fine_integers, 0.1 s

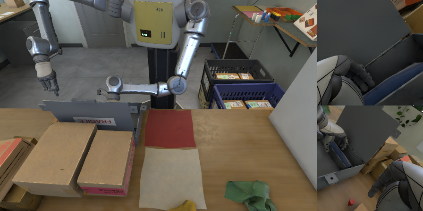R 562 -392 163, 11 9 -99, 78 62 14, 23, tips 14 23 134, 16 78 135, 7 47 80, -11 43 71. L 643 -77 45, 33 8 -94, -91 -21 -34, 54, tips 13 -16 134, 25 -86 135, 7 -87 135, -11 -87 131. Base. Camera 1047 297 682, -69 -21 -69, -28 96 -1
56235,-39200,16292,13374,27683,1948,2345,1407,2307,13387,1648,7846,13519,677,4698,8031,-1063,4309,7122,64282,-7718,4461,-22328,17674,-3071,5424,1290,-1588,13391,2528,-8613,13511,687,-8650,13496,-1131,-8657,13120,0,0,0

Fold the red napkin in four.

56233,-39208,16285,13375,27684,1947,2349,1428,2236,13390,1640,7851,13516,671,4672,8029,-1064,4308,7131,64250,-7738,4654,-22335,17680,-3071,5458,1317,-1558,13393,2540,-8579,13512,619,-8639,13492,-1127,-8646,13125,-4,0,-3
